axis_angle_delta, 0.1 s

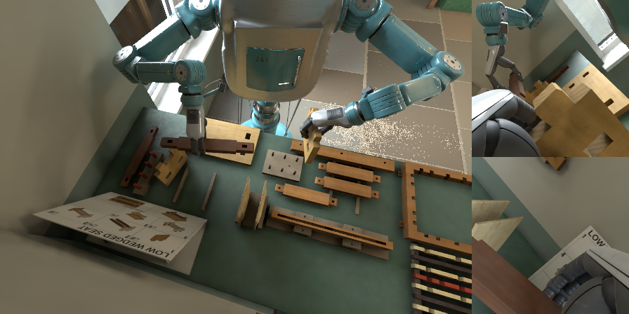R 468 -215 238, 9 0 -100, 100 4 9, 37, tips 15 18 124, 20 69 126, 4 70 125. L 401 134 233, 3 -16 -99, 1 99 -16, 15, tips 15 -32 124, 21 -62 125, 4 -62 125. Base. Camera 805 -44 860, -43 -9 -90, -10 99 -5

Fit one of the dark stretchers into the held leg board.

right position: -0.1 0.0 0.1; gripper: 2.2; thumb: 0.1 1.7 -0.3; index: 0.0 -1.1 -0.3; middle: 0.0 -0.5 -0.1
left position: -0.1 0.0 0.1; rotation: -0.06 -0.98 0.21 0.1; gripper: 0.0; thumb: 0.1 -1.6 -0.5; index: 0.0 0.9 -0.3; middle: 0.0 0.6 -0.3
base: -0.3 0.3 -6.2
